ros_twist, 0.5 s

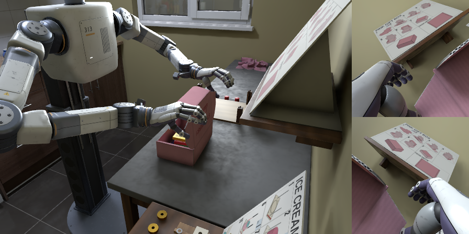R 576 -131 201, 72 26 -64, 60 22 77, 66, tips 13 7 125, 21 87 126, 4 88 125, -12 88 122, -28 90 109. L 576 195 202, 72 -26 -64, -61 22 -77, 65, tips 13 -7 124, 20 -87 126, 4 -88 126, -12 -88 122, -27 -90 109. Base. Camera 815 -773 602, -38 80 -47, 91 41 -2

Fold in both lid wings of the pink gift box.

right_twist: {linear: {x: -0.066, y: 0.053, z: -0.021}, angular: {x: 0.07, y: 0.18, z: 0.27}}
right_gripper: {position: 0.067}
right_thumb: {thumb_x: 0.005, thumb_y: -0.001, thumb_z: -0.001}
right_index: {index_x: 0.000, index_y: 0.000, index_z: 0.000}
right_middle: {middle_x: 0.000, middle_y: 0.000, middle_z: 0.000}
right_ring: {ring_x: 0.000, ring_y: 0.000, ring_z: 0.000}
right_little: {little_x: 0.000, little_y: 0.000, little_z: 0.000}
left_twist: {linear: {x: -0.065, y: -0.054, z: -0.021}, angular: {x: -0.06, y: 0.17, z: -0.26}}
left_gripper: {position: 0.066}
left_thumb: {thumb_x: 0.005, thumb_y: 0.000, thumb_z: 0.000}
left_index: {index_x: 0.000, index_y: 0.000, index_z: 0.000}
left_middle: {middle_x: 0.000, middle_y: 0.000, middle_z: 0.000}
left_ring: {ring_x: 0.000, ring_y: 0.000, ring_z: 0.000}
left_little: {little_x: 0.000, little_y: 0.000, little_z: 0.000}
cmd_vel: {linear: {x: 0.000, y: 0.000}, angular: {z: 0.000}}
